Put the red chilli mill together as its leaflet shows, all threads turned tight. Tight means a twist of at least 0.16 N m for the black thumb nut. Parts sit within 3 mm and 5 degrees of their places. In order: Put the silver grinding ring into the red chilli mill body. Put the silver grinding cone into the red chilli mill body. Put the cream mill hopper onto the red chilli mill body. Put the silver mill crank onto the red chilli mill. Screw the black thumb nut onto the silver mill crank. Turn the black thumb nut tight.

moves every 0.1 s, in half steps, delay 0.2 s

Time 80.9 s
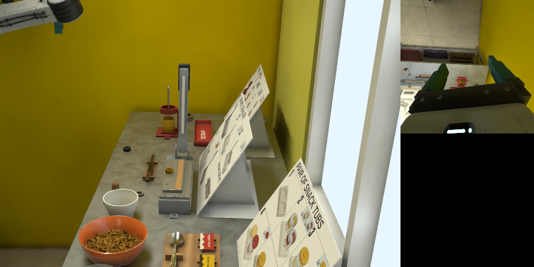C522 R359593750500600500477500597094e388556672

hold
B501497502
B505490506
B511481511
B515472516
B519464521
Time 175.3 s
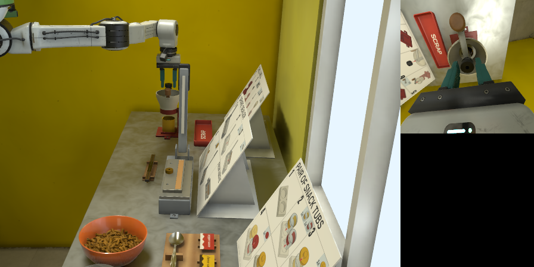C522 R470645740500600500401500487038e429578664

R500498500500394500500e500496504
R498498499500396500500
R500500500500396500500
R498502499500394500500e501504498
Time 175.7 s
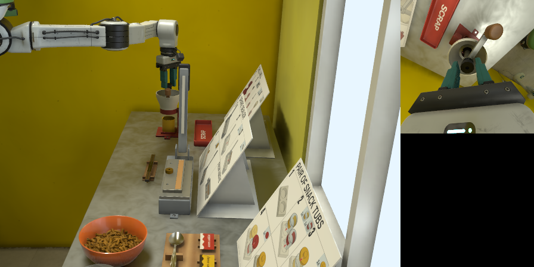C522 R470645740500600500438500422038e429579664

R499498502500394500500
R500496500500394500500e499496497
R500500500500394500500
R500498500500394500500
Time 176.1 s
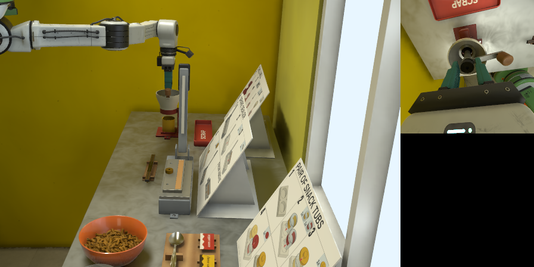C522 R470645740500600500510500401038e429579664

R500498500500398500500e499498497
R500500500500418500500
R500500500500440500500
R500500500500466500500
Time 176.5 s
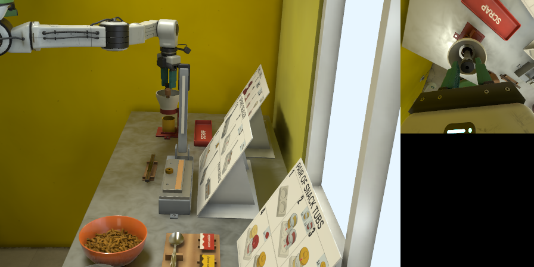C522 R470645740500600500576500435038e429579664

hold
R498498499
hold
hold
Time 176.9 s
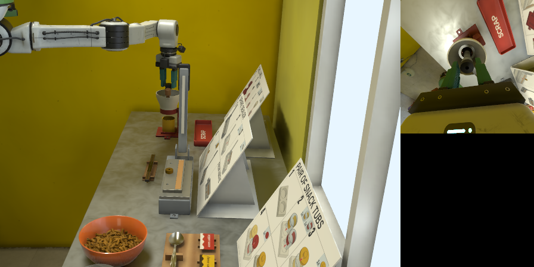C522 R470645740500600500592500460038e429579664

R500500500500506500478
R500500500500516500500
R500500500500532500500e500494504
R500498500500550500500
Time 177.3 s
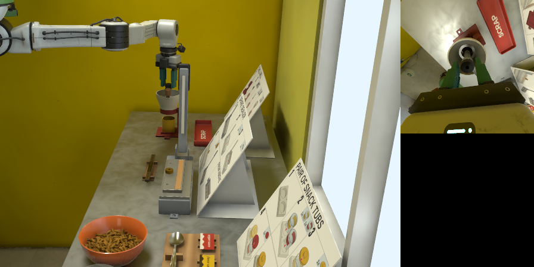C522 R470645740500600500591500458038e429579664

R500498500500578500500
R500498500501600498500e502500501
R500498500501610498500
R500498500500612500500e499494502
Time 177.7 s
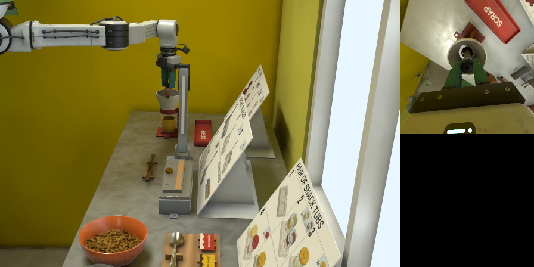C522 R470645740500600500576500435029e429579664

R500498500500614500500
R500498500500612500500
R500498500500612500500e499498497
R500498500501612498500
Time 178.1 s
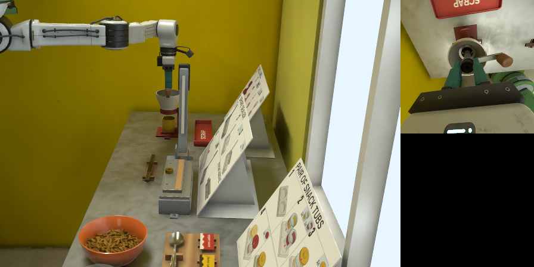C522 R470645740500600500495500400029e429578664

R500498500500614500500
R500498500500614500500e499494502
R500498500501612498500
R500498500501612498500
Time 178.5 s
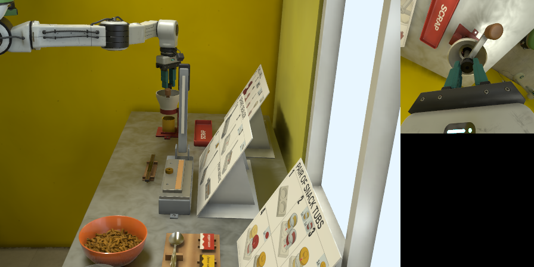C522 R470645740500600500431500428029e429579664

R500498500500612500500e500500500
R500498500500612500500
R500498500501612498500e502494501
R500498500501614498500
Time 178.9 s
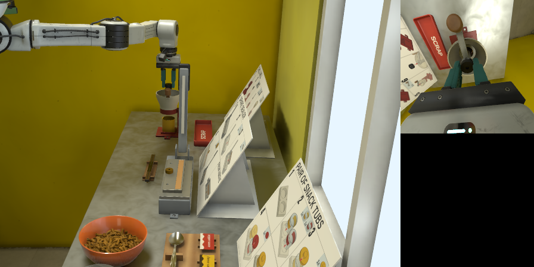C522 R470645740500600500401500512029e429578664

R500498500500614500500
R500498500500612500500e500500500
R500498500500612500500
R500498500500612500500e500496500
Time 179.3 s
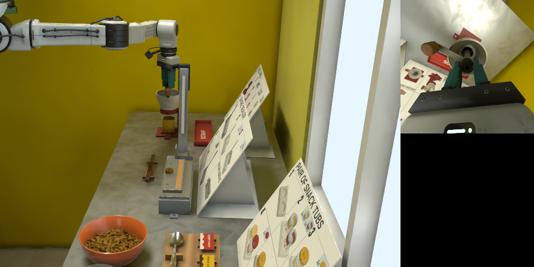C522 R470646740500600500442500581029e429579664

R500498500500612500500
R500498500500614500500e500494504
R500498500500614500500
R500498500500612500500
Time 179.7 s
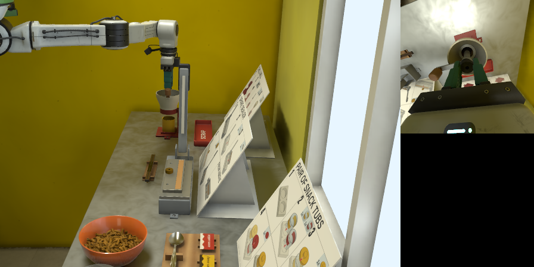C522 R470646740500600500509500600029e429578664

R500498500500612500500e500496500
R500498500500608500500
R500498500500588500500
R500498500500564500500
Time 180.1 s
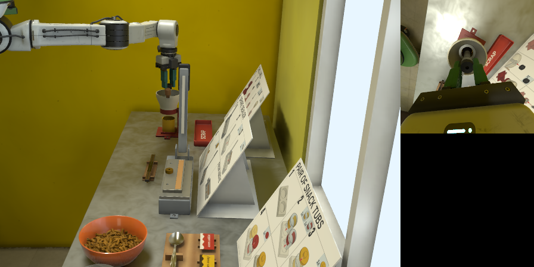C522 R470646740500600500585500552029e429578664

R500498500500534500500
hold
hold
R500498500500494500510
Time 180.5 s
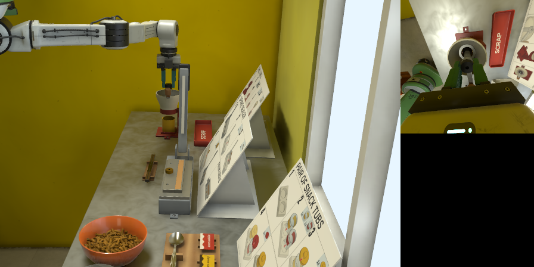C522 R470646740500600500600500506029e429578664

R500498500500486500509
R500498500500468500500e499492497
R500498500500450500500
R500498500500426500500
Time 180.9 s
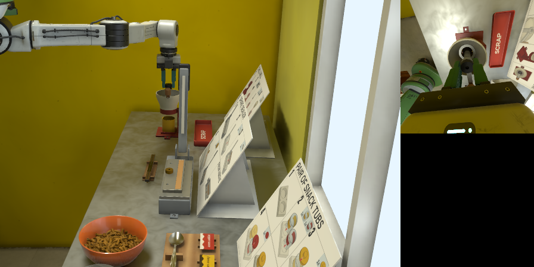C522 R470646740500600500599500510029e429578664

R500498500500408500500e499500497
R498500499498398499500
R500500500498396499500
R498502499500396500500e502500501
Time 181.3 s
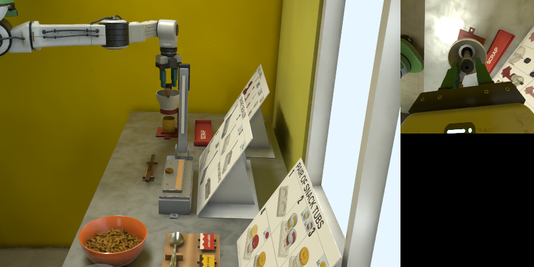C522 R470645740500600500582500557038e429578664

R501498498500398500500
R501498498500398500500
R500500500499396502500e498504504
R500500500499396502500
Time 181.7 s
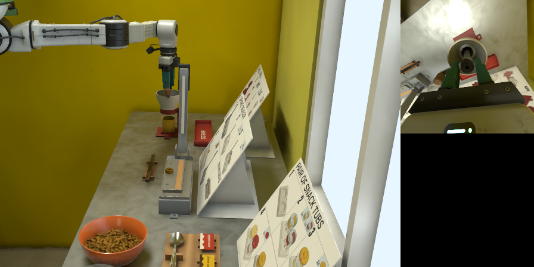C522 R470645740501600500520500598038e429578664

R497500501500396500500e501496503
R498502499500396500500
R501496498500398500500
R500498500500398500500e500498500
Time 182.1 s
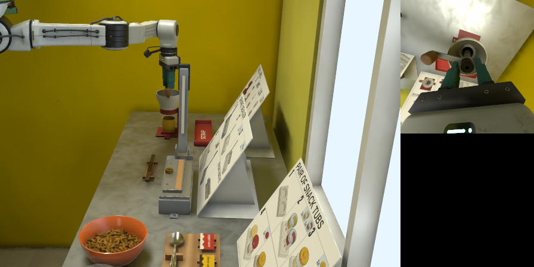C522 R470646740500600500447500585038e429578664

R500500500500396500500
R500498500498396499500
R500500500498398499500e498502499
R497500501500398500500
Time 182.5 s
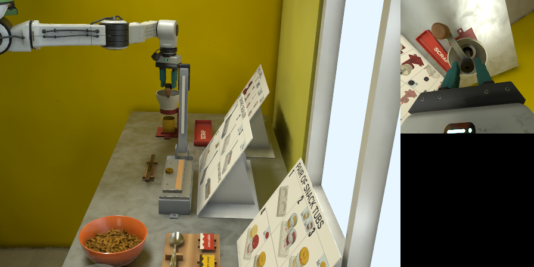C522 R470645740500600500403500525038e429578664

R498498499500396500500e502496501
R500498500500396500500
R500500500500400500500
R500502500500418500500
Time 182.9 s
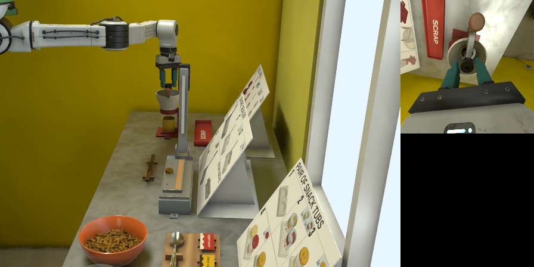C522 R470645740500600500412500452038e429579664

R500498500500440500500e501496503
R500498500500468500500
R500498500500488500500
hold
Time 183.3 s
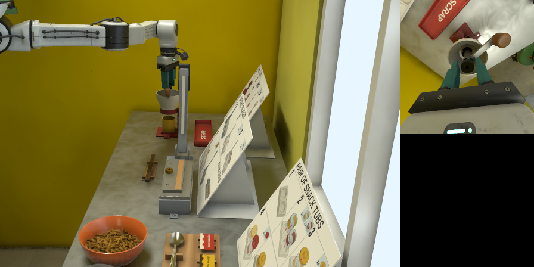C522 R470646740500600500455500411038e429579664

hold
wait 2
R500498500500506500478
R500498500500514500500
R498500499500532500500
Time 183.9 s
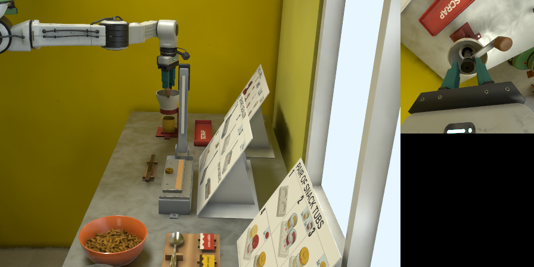C522 R470646740500600500460500409038e429578664

R498500499500552500500
R500500500500574500500e499496497
R500500500500592500500
R500500500500602500500
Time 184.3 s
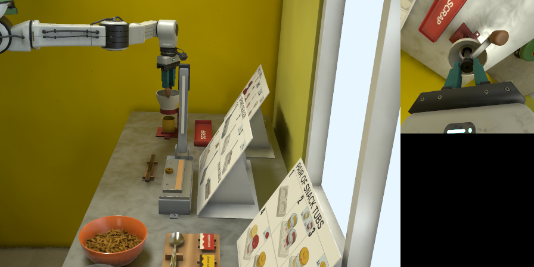C522 R470645740500600500440500420029e429579664

R500500500500604500500e499498502
R500500500501604498500
R500500500501604498500
R500498500500604500500e499498497
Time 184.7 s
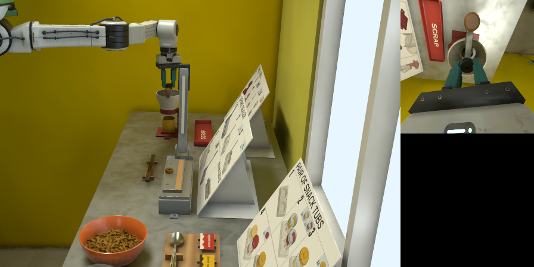C522 R470645740500600500405500469029e429579664

R500498500500602500500
R500498500500602500500e499496497
R500498500501604498500
R500498500501604498500
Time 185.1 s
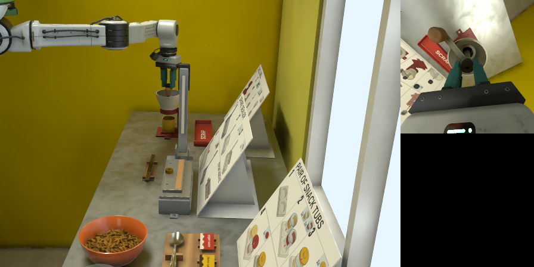C522 R470646740500600500414500551029e429579664

R500498500500604500500e499494502
R500498500500604500500
R500498500500604500500
R500498500500604500500e499498497
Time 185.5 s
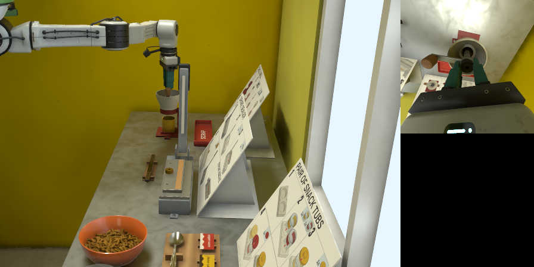C522 R470646740500600500473500596029e429578664

R500498500500600500500
R500498500500576500500
R500500500500468500500e499502497
hold
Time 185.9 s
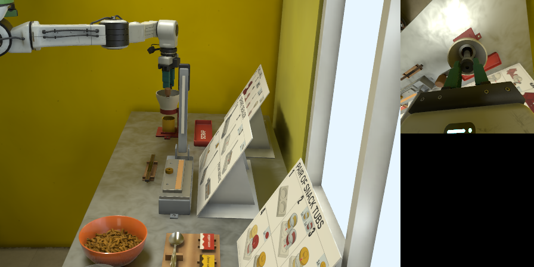C522 R470646740500600500545500589030e429578664

hold
hold
hold
R498500499500518500500
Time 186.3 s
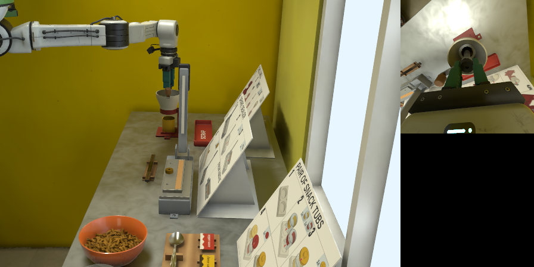C522 R470646740500600500532500595029e429578664

R498500499500536500500
R500500500500544500500
R500500500500540500500e500494504
R500500500500532500500
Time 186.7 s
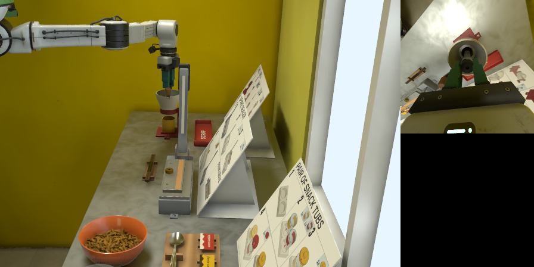C522 R469646740500600500544500590028e429578664

R500500500500524500500
hold
hold
hold
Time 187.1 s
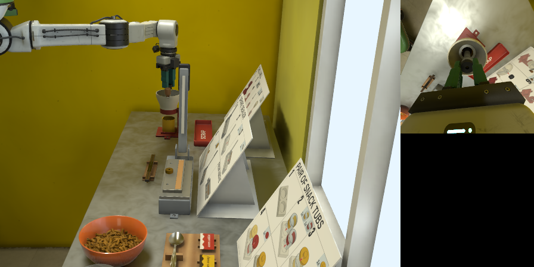C522 R469646740500600500564500577027e429578664

R501500498500502500515
hold
hold
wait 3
R499498502
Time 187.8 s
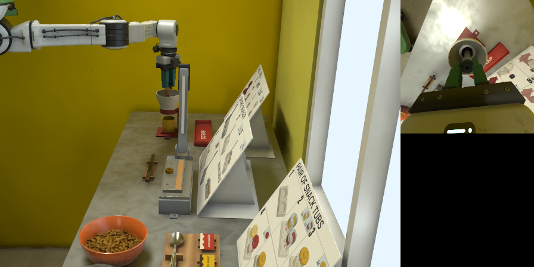C522 R470646740500600499564500577032e429578664

hold
hold
hold
R500480500
R498458499
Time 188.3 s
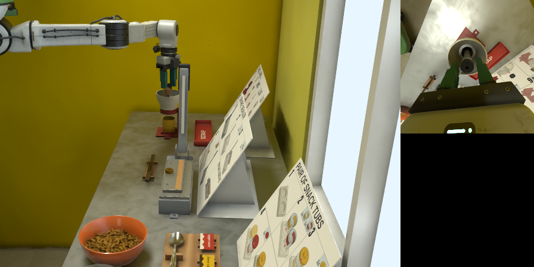C522 R470646740500600500565500576042e429578665

R496438500
R489430499
R470426500e502452483
R453434500
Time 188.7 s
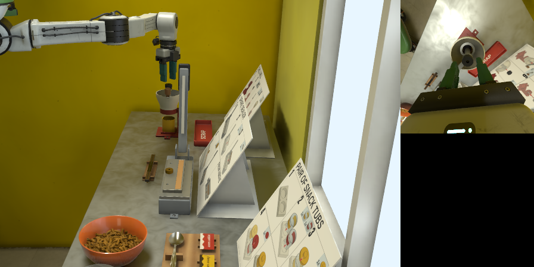C522 R469636740500600500565500576042e429574664

R454448501
R466466500
R478480500
R487490500
